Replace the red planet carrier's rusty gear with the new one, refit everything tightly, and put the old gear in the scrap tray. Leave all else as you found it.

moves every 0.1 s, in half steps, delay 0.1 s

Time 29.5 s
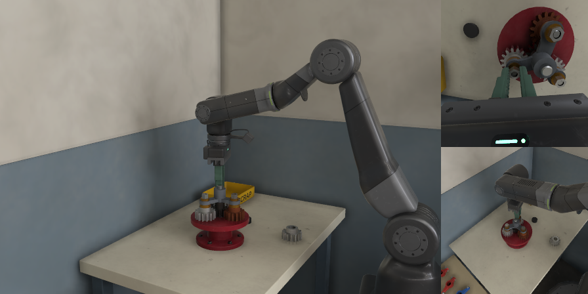C512 R498602572500600500509500400016e566509519

R502498499500394500500
R502498499500394500500
R502498499500396500500
R502498499500396500500
R502498499500396500500
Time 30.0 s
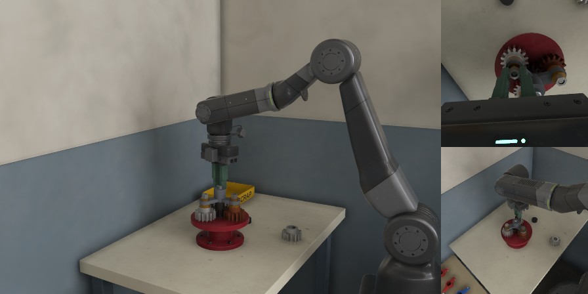C512 R498602572500600500584500446016e566509519

R502498499500396500500
R502498499500394500500
R502498499500394500500
R502498499500396500500
R502498499500404500500
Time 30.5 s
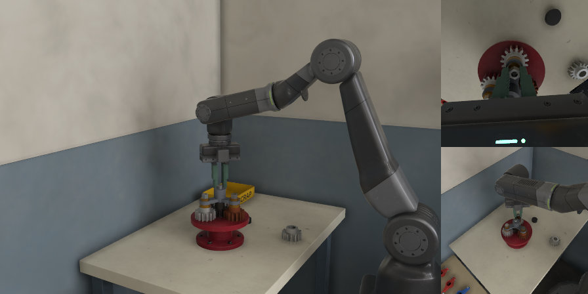C512 R498602572500600500590500543016e566509519

R502498499500440500500
hold
R502498499500496500500
hold
hold
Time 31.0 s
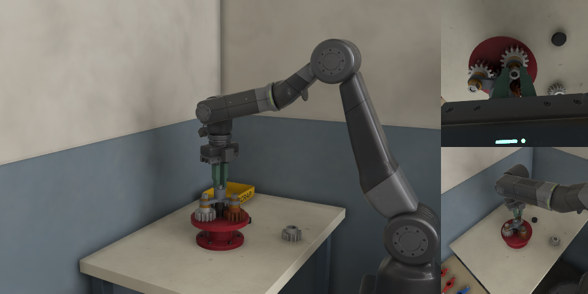C512 R498602572500600500576500565016e566509519

R502498499500500500510
hold
hold
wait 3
R502500499500508500500
R502500499500546500500
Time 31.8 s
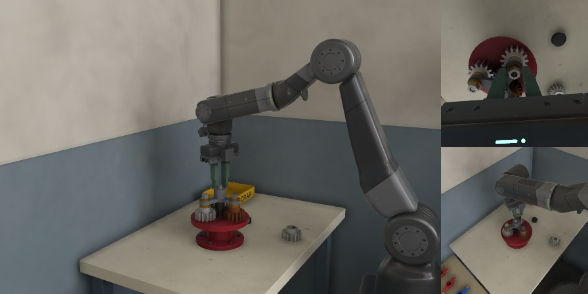C512 R498602572500600500576500565026e566509519

R501498497500584500500
R501498497500600500500
R502498499500604500500
R502498499500606500500
R502498499500606500500
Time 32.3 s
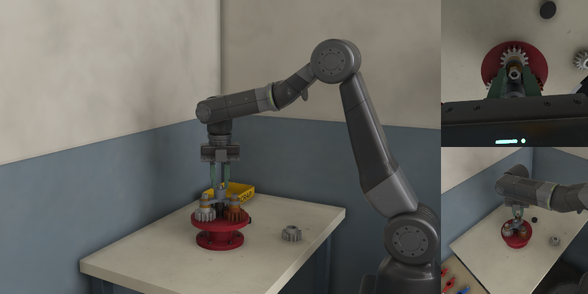C512 R498602572500600500599500487026e566509519

R501500497500604500500
R501500497500604500500
R502498499500604500500
R502498499500604500500
R502498499500606500500
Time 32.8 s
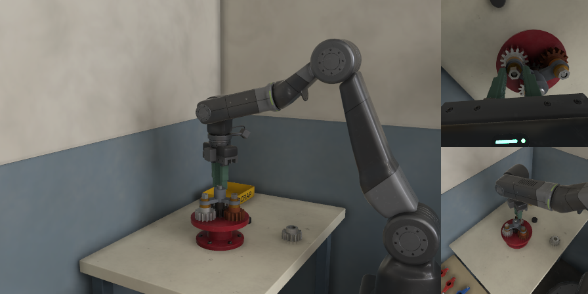C512 R498602572500600500533500406026e566509519

R501498497500606500500
R502498499500604500500
R502498499500604500500
R500500500500604500500
R499500498500604500500
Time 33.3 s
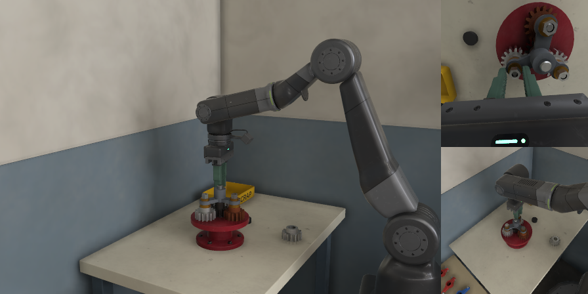C512 R498602572500600500446500416026e566509519

R501498497500604500500
R504498499500606500500
R502498499500606500500
R502500499500604500500
R502500499501604502500
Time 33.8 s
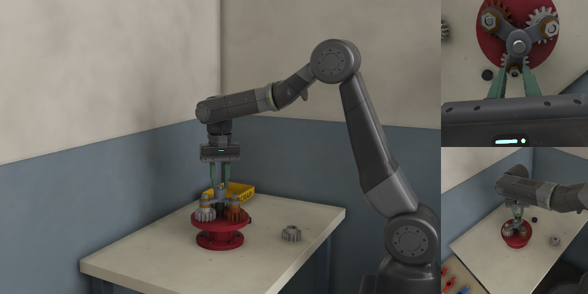C512 R498602572500600500400500501026e566509519

R502498499501604502500
R501498497500604500500
R501498497500604500500
R502498499500606500500
R502498499500598500500
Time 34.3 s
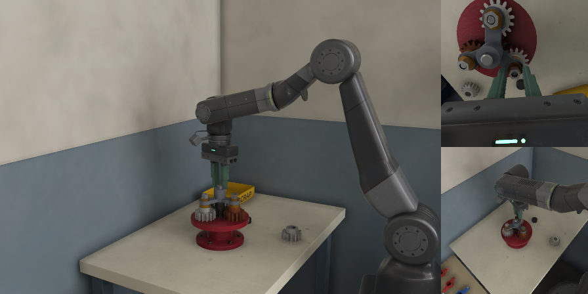C512 R498602572500600500447500585026e566509519

R502498499500560500500
hold
hold
R499500498500500500474
hold
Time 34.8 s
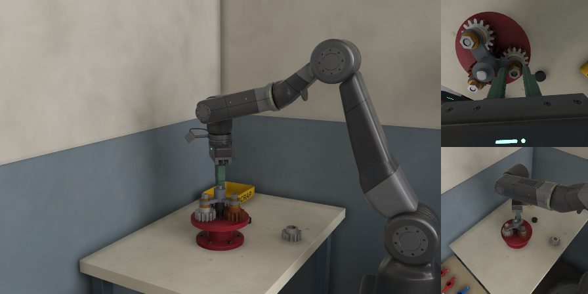C512 R498602572500600500482500598026e566509519

hold
R504498499
hold
R502498499
R502498499500492500500
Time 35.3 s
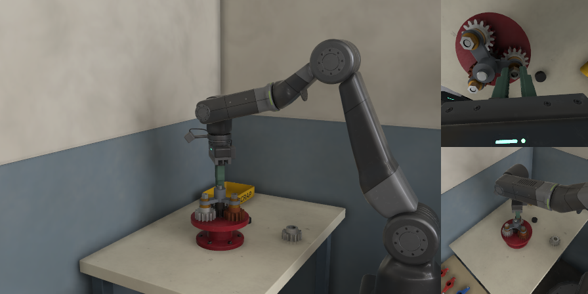C512 R498602572500600500482500598016e566509519

R502498499500456500500
R502498499500416500500
R502498499500398500500
R502498499501396502500
R502498499501396502500
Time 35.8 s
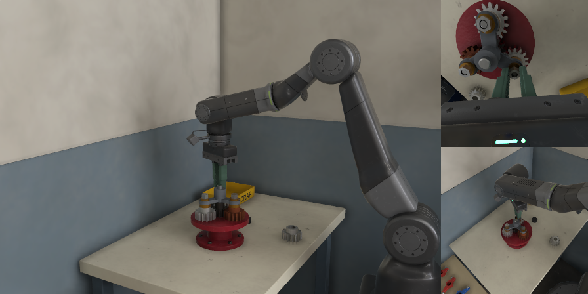C512 R498602572500600500420500560016e566509519

R502498499500396500500
R502498499500394500500
R502498499500394500500
R502498499500396500500
R502498499500396500500
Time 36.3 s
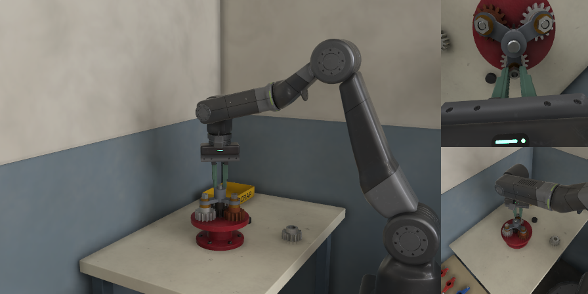C512 R498602572500600500403500474016e566509519

R502498499500396500500
R502498499500396500500
R502498499500394500500
R502498499500394500500
R502498499500396500500
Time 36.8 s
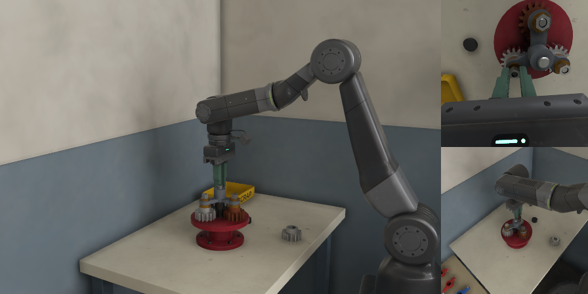C512 R498602572500600500470500405016e566509519

R502498499500396500500
R502498499500396500500
R502498499500396500500
R502498499500394500500
R502498499500394500500
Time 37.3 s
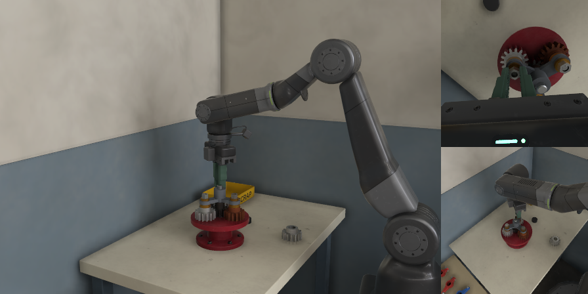C512 R498602572500600500564500424016e566509519

R502498499500396500500
R502498499500396500500
R502498499500396500500
R502498499500396500500
R502498499500394500500
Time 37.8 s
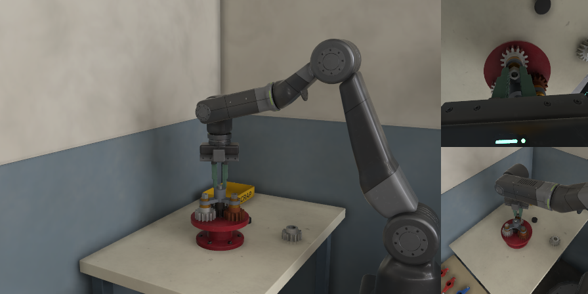C512 R498602572500600500599500513016e566509519

R502498499500402500500
R502498499500440500500
R502498499500480500500
hold
hold
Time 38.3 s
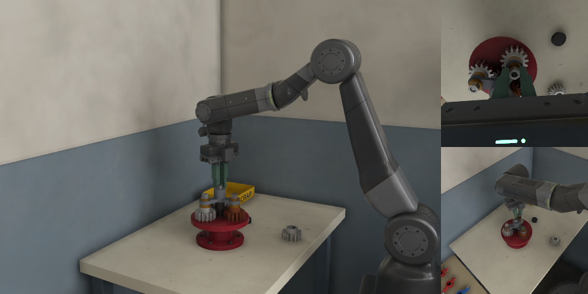C512 R498602572500600500576500565016e566509519

R502498499500500500510
hold
hold
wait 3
R501500497500524500500
R501500497500566500500
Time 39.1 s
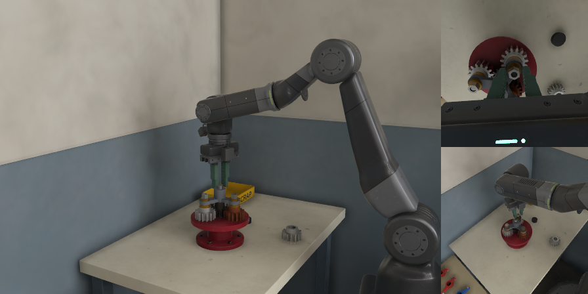C512 R498602572500600500578500563026e566509519

R502498499500596500500
R502498499500604500500
R502498499500604500500
R501498497500604500500
R501498497500604500500
